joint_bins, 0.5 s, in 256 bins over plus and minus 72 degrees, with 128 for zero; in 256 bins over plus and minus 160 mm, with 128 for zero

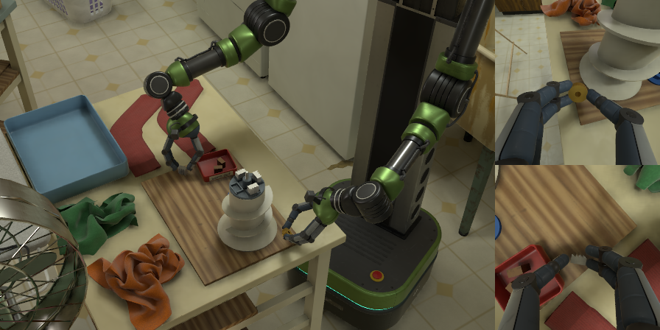R joints 25 22 57 38 -103 26, 576 -336 44, 33 19 -92, 52 -86 1, 24, tips 0 -21 145, 12 20 146, -12 20 147. L joints 0 12 65 62 -80 18, 607 56 65, 59 -48 -64, -63 -77 0, 18, tips 0 20 145, 12 -16 147, -12 -13 145. Torso joints 745. Base. Camera 1493 619 1309, -56 -44 -70, -62 79 0

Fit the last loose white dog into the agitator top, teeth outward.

128 129 126 128 129 127 3 128 136 125 128 122 126 128 121 126 128 128 128 128 128 128 5 128 128 128 128 128 128 128 128 128 128 128 128 128
